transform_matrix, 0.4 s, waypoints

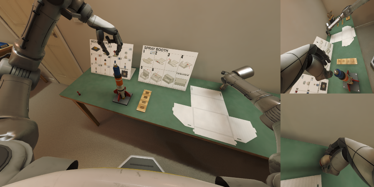R 750 -648 24, -1 0 -100, 74 -67 0, 29, tips 14 25 134, 26 70 135, 7 71 135, -11 45 62. L 576 184 372, 0 0 -100, -34 94 0, 28, tips 15 -28 134, 26 -73 136, 7 -73 136, -11 -43 71. Base. Camera 134 6 590, 65 6 -76, 9 -100 0
right matrix: 0.674 0.739 -0.006 0.750 0.739 -0.674 -0.004 -0.648 -0.007 -0.002 -1.000 0.024; gripper: 0.029; thumb: 0.014 0.025 0.134; index: 0.026 0.070 0.135; middle: 0.007 0.071 0.135; ring: -0.011 0.045 0.062
left matrix: -0.940 -0.340 0.000 0.576 -0.340 0.940 -0.004 0.184 0.001 -0.004 -1.000 0.372; gripper: 0.028; thumb: 0.015 -0.028 0.134; index: 0.026 -0.073 0.136; middle: 0.007 -0.073 0.136; ring: -0.011 -0.043 0.071
base: 0.000 0.000 0.000

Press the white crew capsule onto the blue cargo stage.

right matrix: 0.674 0.738 -0.006 0.750 0.738 -0.674 -0.004 -0.647 -0.007 -0.002 -1.000 0.087; gripper: 0.014; thumb: 0.015 0.042 0.130; index: 0.024 0.060 0.133; middle: 0.006 0.065 0.133; ring: -0.011 0.046 0.060
left matrix: -0.940 -0.341 0.000 0.539 -0.341 0.940 -0.004 0.243 0.001 -0.004 -1.000 0.373; gripper: 0.027; thumb: 0.015 -0.029 0.134; middle: 0.007 -0.072 0.136; ring: -0.011 -0.044 0.070
